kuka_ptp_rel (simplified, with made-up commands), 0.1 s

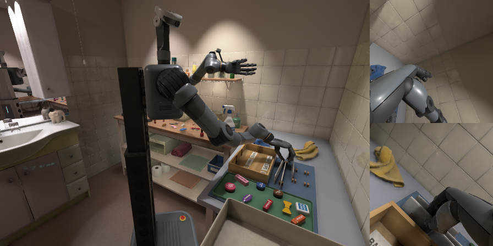R joints 39 10 -49 53 -23 -70 93, 706 -132 61, 25 -23 -94, 79 -52 34, 12, tips 17 32 124, 25 61 125, 6 61 125, -14 62 121. L joints 39 62 -10 137 -146 64 -21, 532 66 568, 59 -79 14, -79 -54 30, 96, tips 17 13 122, 29 -106 123, 6 -107 125, -18 -107 121. Torso joints 763. Base. Camera 32 -875 552, 13 94 -32, 99 -14 -1

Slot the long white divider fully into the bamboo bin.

R: PTP_REL {A1 -0.04, A2 0.03, A3 0.01, A4 0.10, A5 -0.02, A6 -0.04, A7 -0.01}
R: GRIP(12.6)
L: PTP_REL {A1 0.00, A2 0.01, A3 0.02, A4 0.05, A5 0.00, A6 0.04, A7 0.02}
